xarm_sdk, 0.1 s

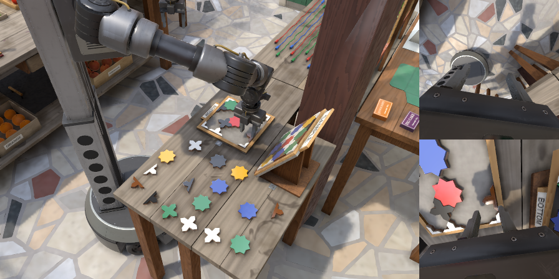R 521 -235 855, 0 0 -100, 70 -71 0, 40. L 319 379 983, 0 -1 -100, 95 -30 0, 80. Base. Camera 192 -1136 1879, 13 65 -75, 98 -19 0
right.set_servo_cartesian([520.8, -234.6, 855.4, 179.9, 0.1, 44.5])
right.set_gripper_position(306)
left.set_servo_cartesian([319.3, 379.4, 983.1, -179.8, 0.4, 72.4])
left.set_gripper_position(616)
base.move(0.0, 0.0, 0.0)

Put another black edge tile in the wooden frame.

right.set_servo_cartesian([478.3, -261.9, 864.6, 180.0, 0.1, 47.3])
right.set_gripper_position(352)
left.set_servo_cartesian([318.9, 379.0, 983.4, -179.9, 0.3, 72.4])
base.move(-0.1, 0.0, 0.0)
